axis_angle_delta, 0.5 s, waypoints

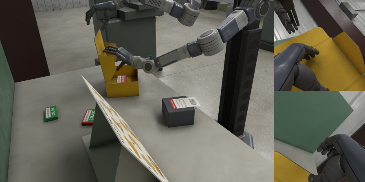R 747 -146 1152, 45 -16 -88, 83 -29 47, 58, tips 15 10 124, 21 83 126, 4 83 125, -13 84 121, -27 86 109. L 684 -133 960, 53 -71 -47, -28 37 -88, 96, tips 15 12 123, 22 -106 124, 4 -106 125, -13 -106 122, -28 -104 102. Base. Camera 1038 1020 1380, -34 -82 -46, -91 42 -6

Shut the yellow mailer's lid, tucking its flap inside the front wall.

right position: 5.3 -1.1 -1.4; rotation: -0.13 -0.99 0.04 1.6; gripper: 5.8; thumb: 0.0 -0.1 0.0; index: 0.0 0.0 0.0; middle: 0.0 0.0 0.0; ring: 0.0 0.0 0.0
left position: 0.0 0.0 0.0; gripper: 9.6; thumb: 0.0 0.0 0.0; index: 0.0 0.0 0.0; middle: 0.0 0.0 0.0; ring: 0.0 0.0 0.0; little: 0.0 0.0 0.0
base: 0.0 0.0 0.0
